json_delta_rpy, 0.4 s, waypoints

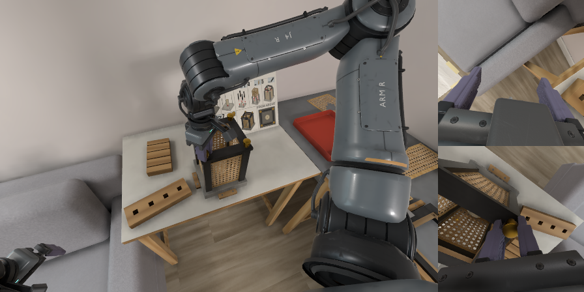R 390 -352 266, 0 0 -100, -1 100 0, 24. L 638 95 127, 25 -7 -96, 0 -100 7, 94. Base. Head -63 48. Camera 196 -70 684, 30 -59 -75, -89 -46 0

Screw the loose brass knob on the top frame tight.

{"right": {"position": {"x": -0.9, "y": -0.4, "z": 0.1}, "rotation": {"roll": 0.0, "pitch": 0.0, "yaw": -23.0}, "grip": 0.42}, "left": {"position": {"x": -0.5, "y": -0.1, "z": -0.1}, "rotation": {"roll": 0.0, "pitch": 0.1, "yaw": -0.1}}, "base": {"forward": 0.1, "left": 0.1, "turn_left": 0.0}}
